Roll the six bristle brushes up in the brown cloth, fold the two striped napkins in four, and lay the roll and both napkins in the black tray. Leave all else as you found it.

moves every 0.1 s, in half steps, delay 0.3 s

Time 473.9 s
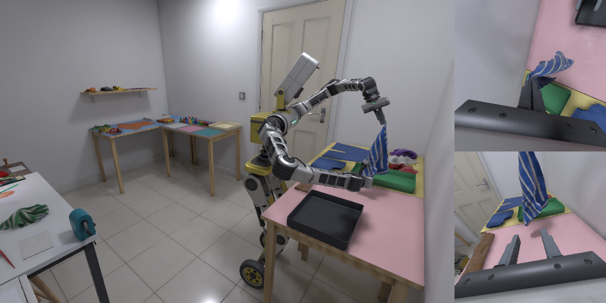C520 R660621486562526574577500436043e556588446 L699565522539587469433550555002e672526611

hold
hold
hold
hold
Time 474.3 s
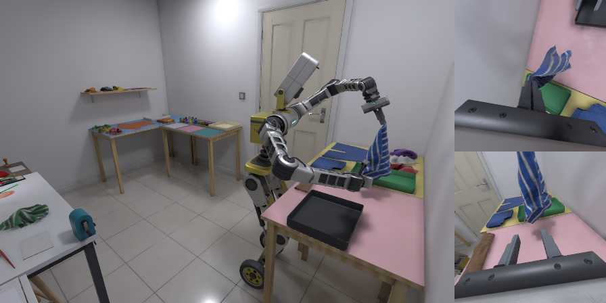C520 R660621486562526574577500436043e556588446 L699565522539587469433550555002e672526611

hold
hold
hold
hold
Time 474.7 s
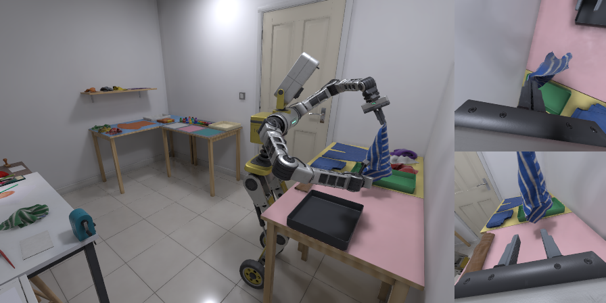C520 R660621486562526574577500436043e556588446 L699565522539587469433550555002e672526611

hold
hold
hold
hold
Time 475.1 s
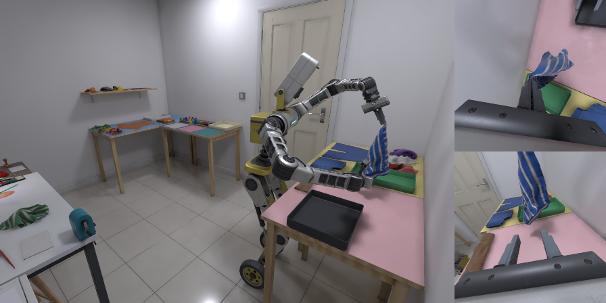C520 R660621486562526574577500436043e556588446 L699565522539587469433550555002e672526611

hold
hold
hold
hold
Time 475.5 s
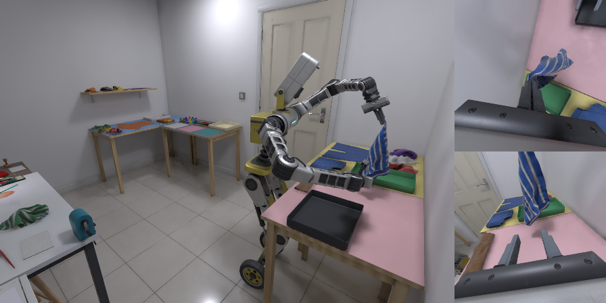C520 R660621486562526574577500436043e556588446 L699565522539587469433550555002e672526611

hold
hold
hold
hold
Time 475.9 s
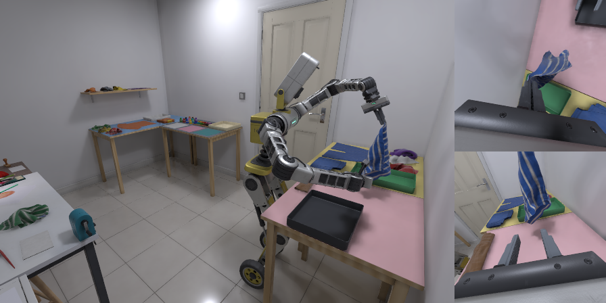C520 R660621486562526574577500436043e556588446 L699565522539587469433550555002e672526611

hold
hold
hold
hold
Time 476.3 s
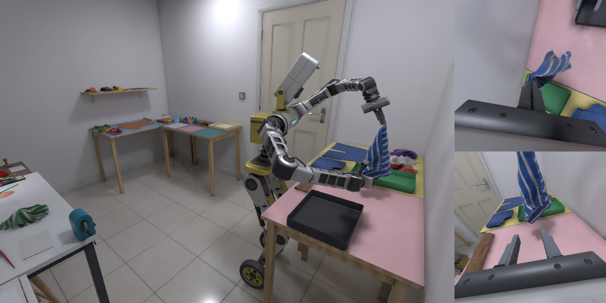C520 R660621486562526574577500436043e556588446 L699565522539587469433550555002e672526611

hold
hold
hold
hold
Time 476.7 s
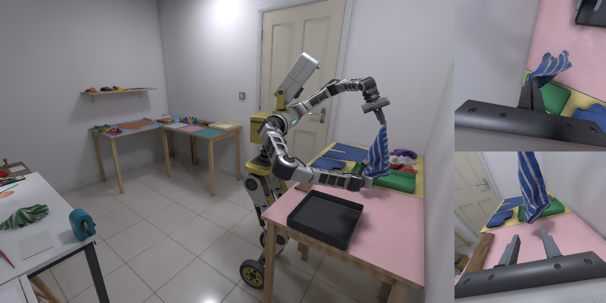C520 R660621486562526574577500436043e556588446 L699565522539587469433550555002e672526611

hold
hold
hold
hold
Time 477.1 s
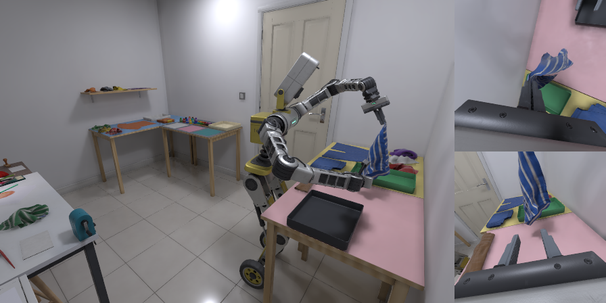C520 R660621486562526574577500436043e556588446 L699565522539587469433550555002e672526611

hold
hold
hold
hold
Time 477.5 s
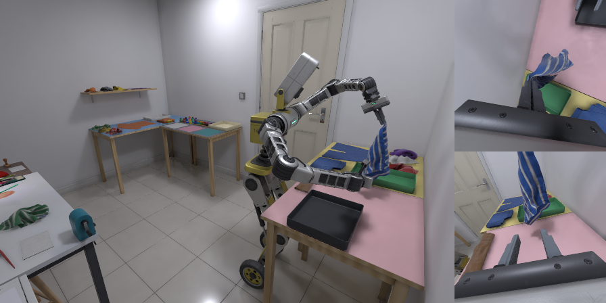C520 R660621486562526574577500436043e556588446 L699565522539587469433550555002e672526611

hold
hold
hold
hold
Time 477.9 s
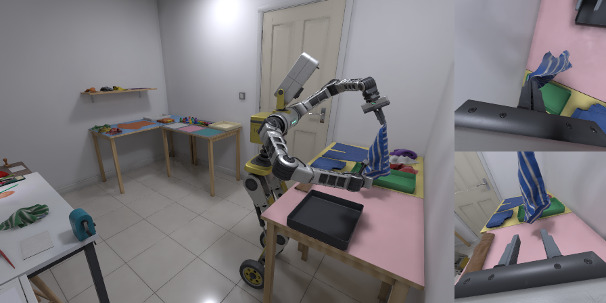C520 R660621486562526574577500436043e556588446 L699565522539587469433550555002e672526611

hold
hold
hold
hold
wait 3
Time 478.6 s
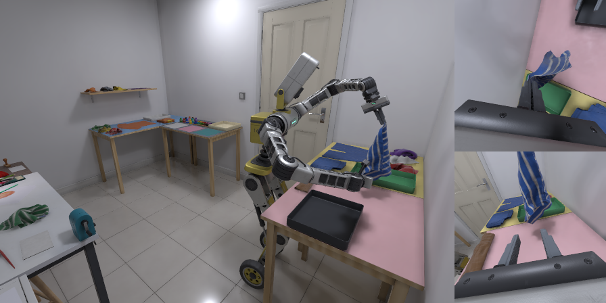C520 R660621486562526574577500436043e556588446 L699565522539587469433550555002e672526611

hold
hold
hold
hold
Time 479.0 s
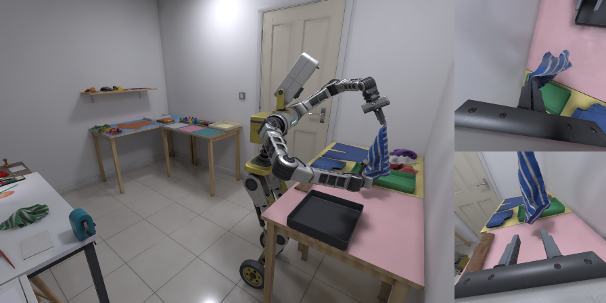C520 R660621486562526574577500436043e556588446 L699565522539587469433550555002e672526611

hold
hold
hold
hold
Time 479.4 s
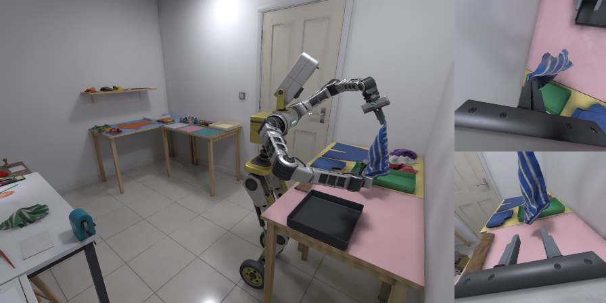C520 R660621486562526574577500436043e556588446 L699565522539587469433550555002e672526611

hold
hold
hold
hold
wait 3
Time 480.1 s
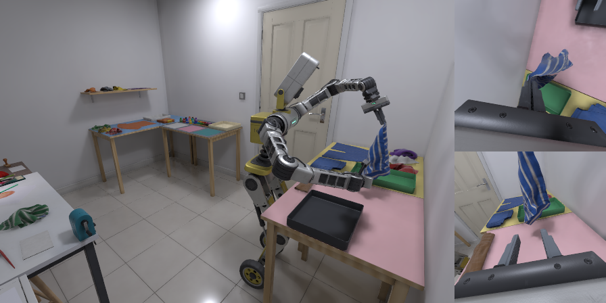C520 R660621486562526574577500436043e556588446 L699565522539587469433550555002e672526611

hold
hold
hold
hold
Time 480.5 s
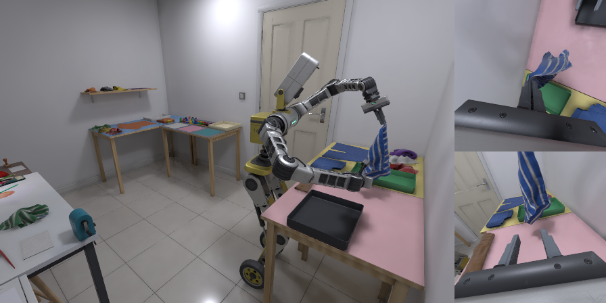C520 R660621486562526574577500436043e556588446 L699565522539587469433550555002e672526611

hold
hold
hold
hold
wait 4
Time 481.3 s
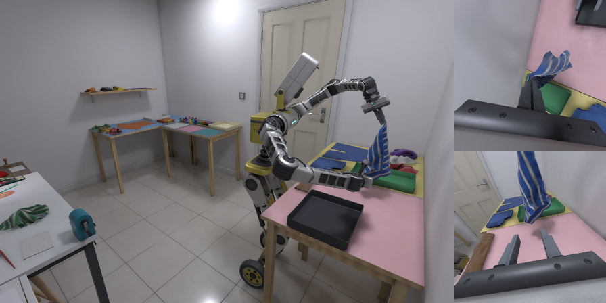C520 R660621486562526574577500436043e556588446 L699565522539587469433550555002e672526611

hold
hold
hold
hold
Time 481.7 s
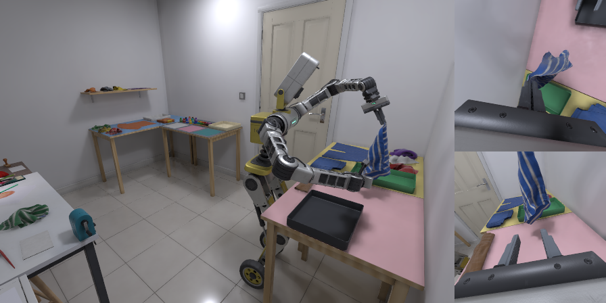C520 R660621486562526574577500436043e556588446 L699565522539587469433550555002e672526611

hold
hold
R503500504 L500500500501510498500
R508498507 L500500500501516498500
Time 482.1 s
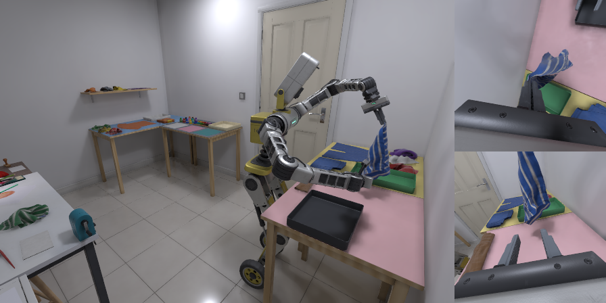C520 R660621486562526574577500436043e556588446 L699565522539587469433550555002e672526611

R508498509503498499500 L501500498500518500500
R509498508 L501500498499518502500
R509498508501500498500 L501500498500518500500
R508498509 L500500500500518500500
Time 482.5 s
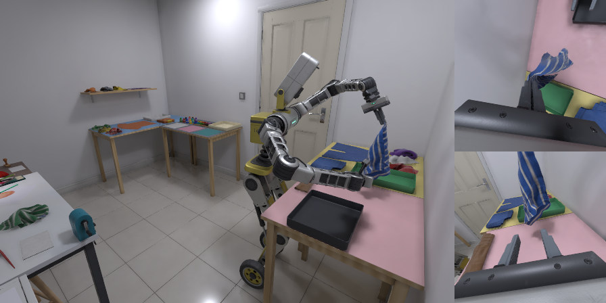C520 R661620488562525575577500436043e557589446 L699565522536587465439550561002e673527612

R507500508501500498500 L500500500500518500500
R508498507 L500500500500518500500
R509498508 L500500500500518500500
R508498509503500499500 L500500500500518500500
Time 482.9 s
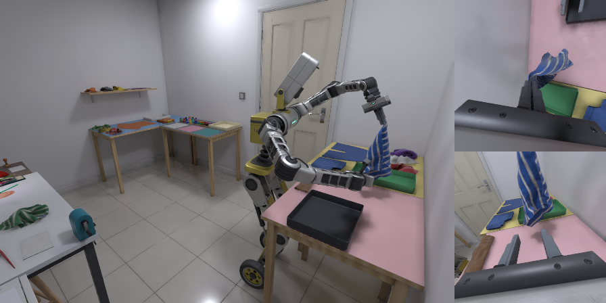C520 R663620489562524575577500437043e559589446 L700565522531587461448550569002e674530614

R508498509 L500498500500518500500
R508498507 L499500497500518500500e502504505
R508498507501500498500 L500502500500518500500
R507498508 L500500500500518500500
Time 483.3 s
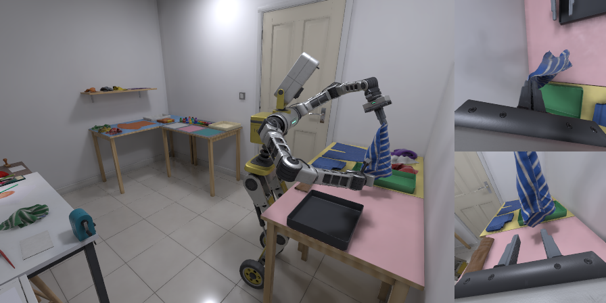C520 R665620491562522575577501436043e561590447 L700565522525587457458550576002e675532616

R508498509 L500500500500518500500
R509498508501500498500 L500498500500518500500
R509500508 L500500500500518500500
R508500507 L500502500500518500500
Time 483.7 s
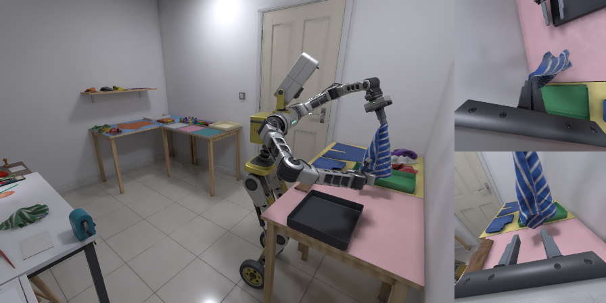C520 R667619493562522575577500437043e563591447 L699565522519587454469550581002e676534616

R507500508503500499500 L500500500500518500500
R508498509 L500500500500516500500
R509498508 L498500499500516500500
R508498507501500498497 L499498502500518500500
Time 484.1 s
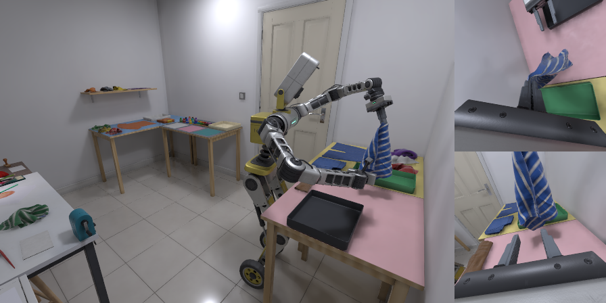C520 R669619495562520576577500436043e564592448 L700565522512587452480550584002e677536616

R507500508501500498497 L499500502500518500500
R508500509 L500502500500518500500
R508498509 L500500500500518500500e502504497
R508498507501500498500 L500500500500518500500
